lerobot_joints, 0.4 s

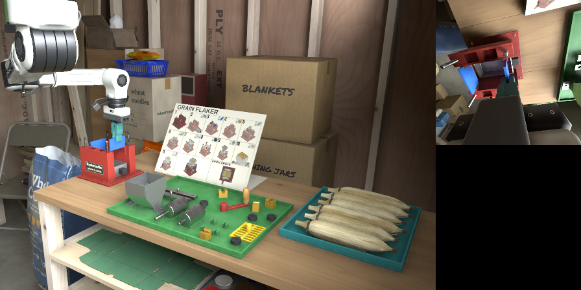R joints -74 76 92 81 -73 -87 -8, 786 273 161, -1 5 -100, 0 -100 -5, 4. Torso joints 554. Base. Camera -237 -798 544, 82 50 -27, 52 -85 2
{"j1.pos": -73.7, "j2.pos": 75.5, "j3.pos": 91.8, "j4.pos": 80.6, "j5.pos": -73.3, "j6.pos": -86.6, "j7.pos": -7.6, "grip.pos": 4, "t1.pos": 554.1, "forward.pos": 0.0, "left.pos": 0.0, "turn_left.pos": 0.0}

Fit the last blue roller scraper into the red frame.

{"j1.pos": -74.3, "j2.pos": 74.4, "j3.pos": 91.0, "j4.pos": 78.6, "j5.pos": -75.0, "j6.pos": -86.2, "j7.pos": -4.7, "grip.pos": 0, "t1.pos": 554.0, "forward.pos": 0.0, "left.pos": -0.1, "turn_left.pos": 0.0}
